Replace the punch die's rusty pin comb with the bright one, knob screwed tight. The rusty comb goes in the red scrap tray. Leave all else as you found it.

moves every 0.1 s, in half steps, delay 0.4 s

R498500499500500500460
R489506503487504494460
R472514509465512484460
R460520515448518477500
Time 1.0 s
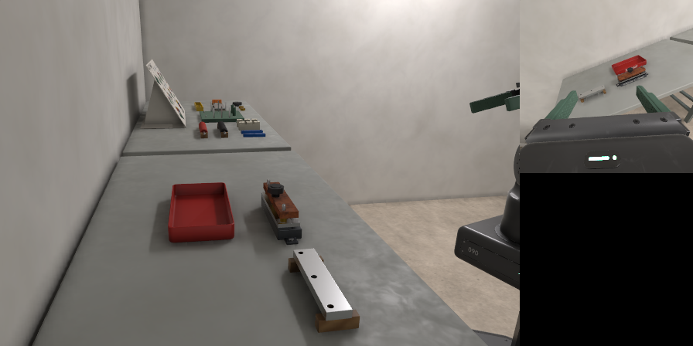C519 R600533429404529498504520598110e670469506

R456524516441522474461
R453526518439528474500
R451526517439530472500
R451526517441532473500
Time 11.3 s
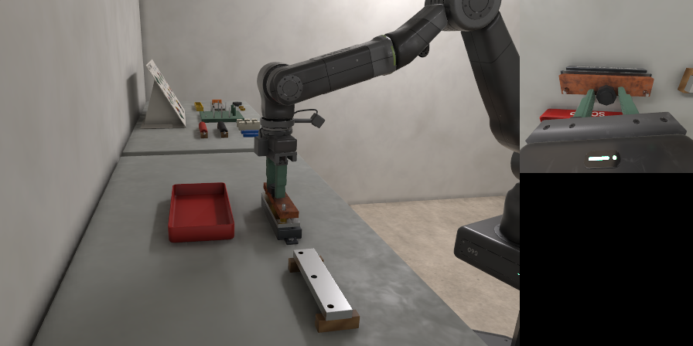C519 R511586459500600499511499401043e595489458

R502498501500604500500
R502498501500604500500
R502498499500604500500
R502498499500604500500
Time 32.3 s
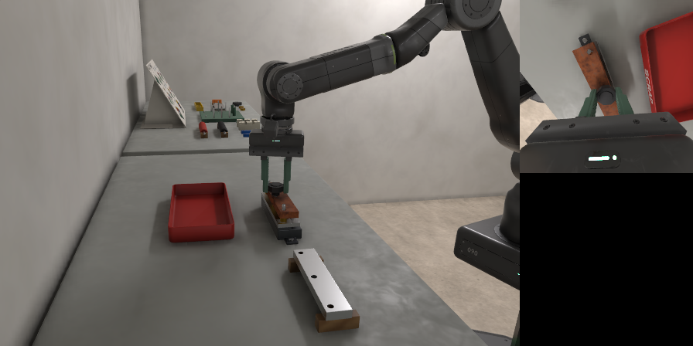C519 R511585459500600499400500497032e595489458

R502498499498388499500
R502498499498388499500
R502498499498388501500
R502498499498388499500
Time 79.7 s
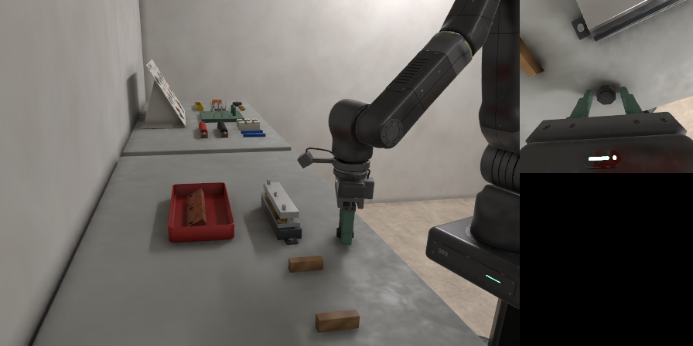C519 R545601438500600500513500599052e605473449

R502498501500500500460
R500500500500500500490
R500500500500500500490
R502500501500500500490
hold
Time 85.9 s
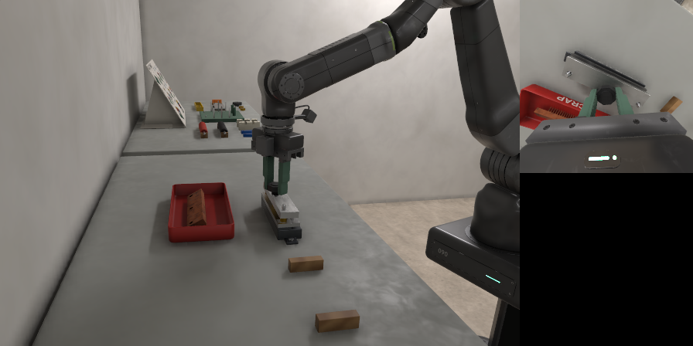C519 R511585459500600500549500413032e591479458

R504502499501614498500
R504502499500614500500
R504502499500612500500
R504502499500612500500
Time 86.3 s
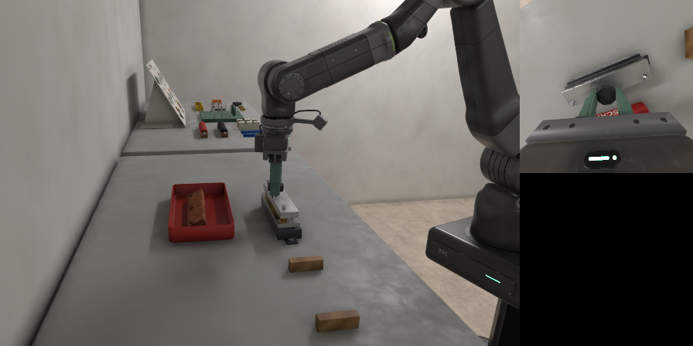C519 R511585459499600500469500405032e591479458

R504502499500612500500
R504502499500614500500
R504502499500614500500
R502502499500612500500
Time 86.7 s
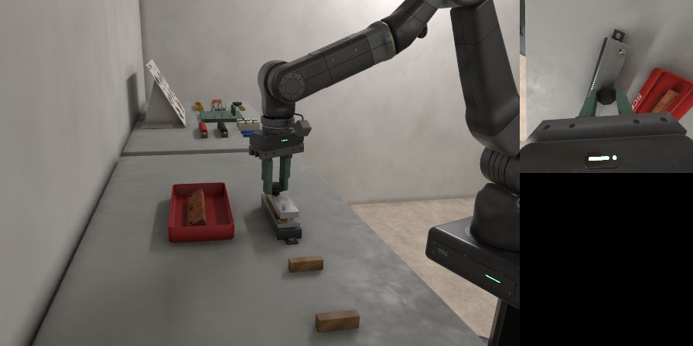C519 R511585459500600500409500460032e591479458

R502502499500608500500
R502502499500590500500
R502502499500566500511
R502502499500536500500
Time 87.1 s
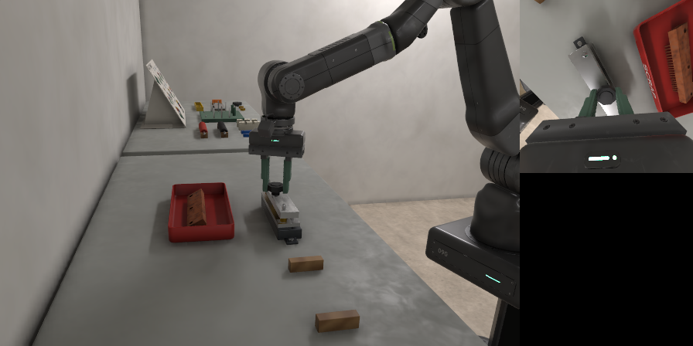C519 R511585459500600500409500541032e590479458

hold
hold
R502498501500494500500
R504498501500458500500
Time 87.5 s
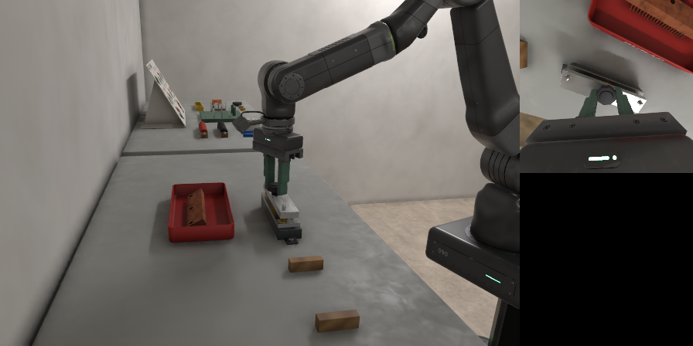C519 R511585459500600500447500585033e590479458

R502498501500418500500
R502498501500398500500
R502498501500396500500
R502498499500396500500
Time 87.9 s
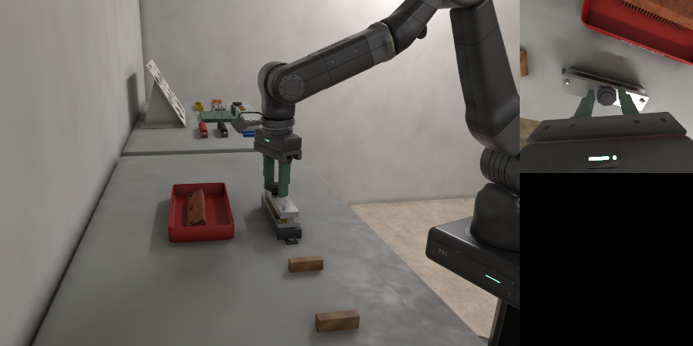C519 R511586459500600500444500583043e590479458

R502498499500394500500
R502498501500394500500
R502498501498396499500
R502498501498396499500
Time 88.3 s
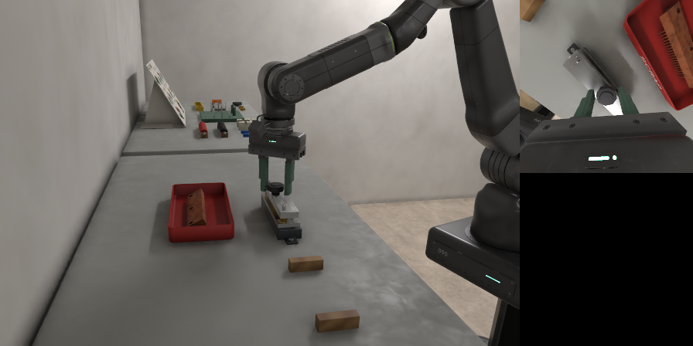C519 R511586459500600500403500523043e590479458

R502498501500396500500
R502498499500396500500
R502498499500394500500
R502498501500394500500
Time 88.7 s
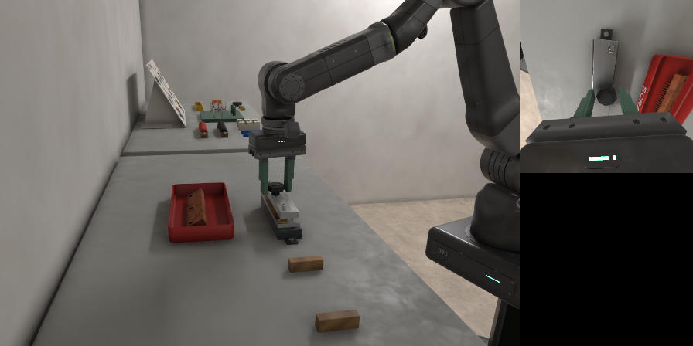C519 R511585459500600500415500447043e590479458

R502498501500396500500
R502498501500396500500
R502500499500396500500
R502500499500396500500
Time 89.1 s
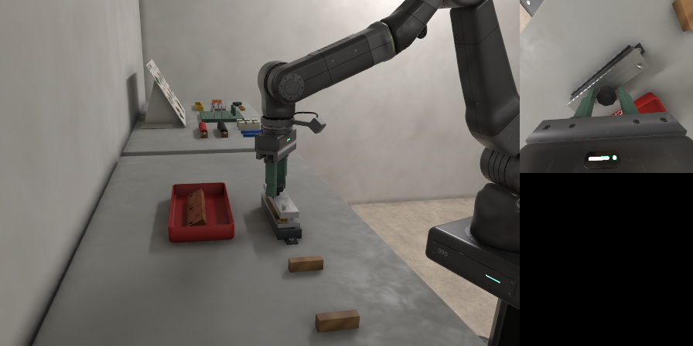C519 R511585459500600500478500402043e590479458

R502498501500396500500
R502498501500394500500
R502498501500394500500
R502498499498396499500
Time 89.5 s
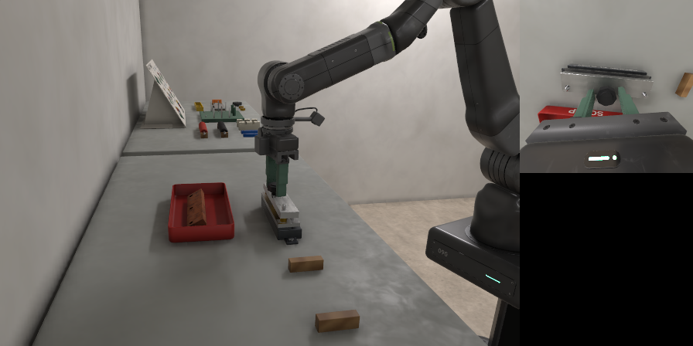C519 R511585459500600500553500415043e590479458

R502498499498396499500
R502498501500396500500
R502498501499396502500
R502498499499396502500
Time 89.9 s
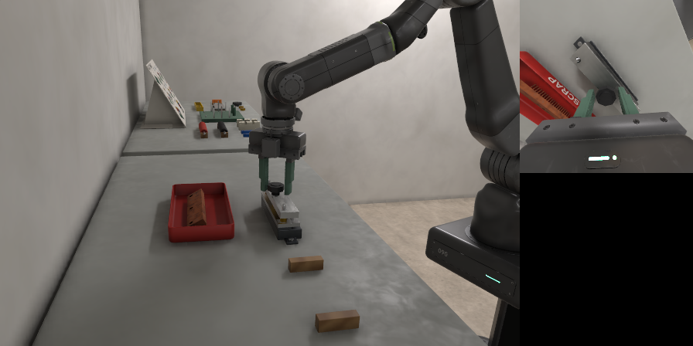C519 R511585459500600500598500478043e590479458

R502498501500394500500
R502498501500394500500
R500498500500402500500
R502498499500440500500
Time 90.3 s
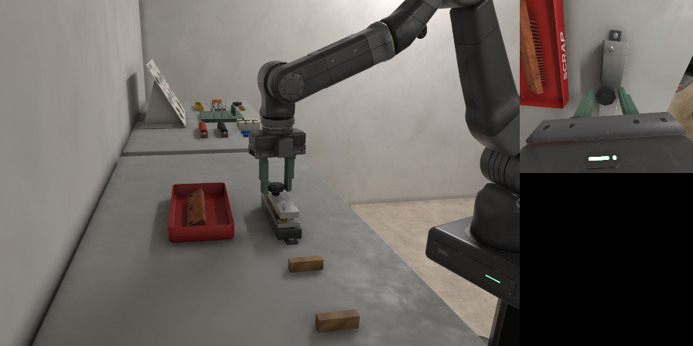C519 R511585459500600500585500553043e591479458

R502500499500478500500
hold
R502498501500500500477
hold
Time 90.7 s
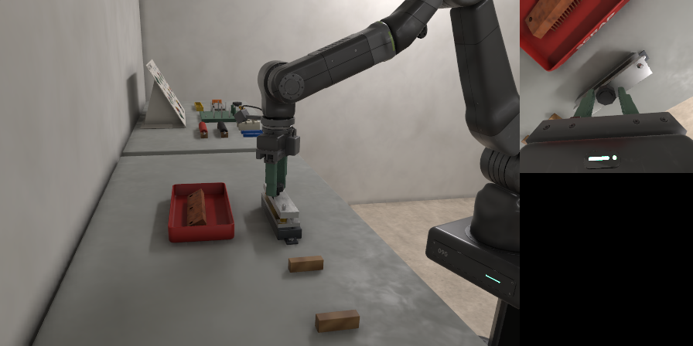C519 R511585459500600500528500596043e590479458

hold
hold
hold
hold
